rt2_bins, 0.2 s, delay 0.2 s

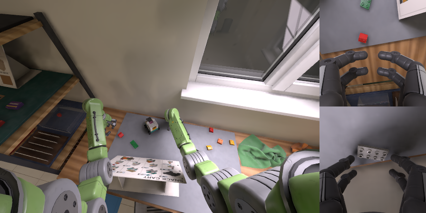R 602 -149 41, 35 -20 -91, 49 87 0, 74, tips 18 -45 147, 18 45 147, -18 45 147, -18 -45 146. L 494 309 161, 0 0 -100, -89 46 0, 18, tips 19 17 131, 18 -17 130, -18 -17 130, -18 17 130. Base. Camera 109 -3 883, 61 -3 -79, -5 -100 0

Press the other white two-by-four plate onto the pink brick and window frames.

0 128 128 126 128 128 128 105 128 128 128 128 128 128 128 128 128 128 128 128 128 128 128 128 128 128 219 128 128 128 128 128 128 128 128 128 128 128 128 128 128 128
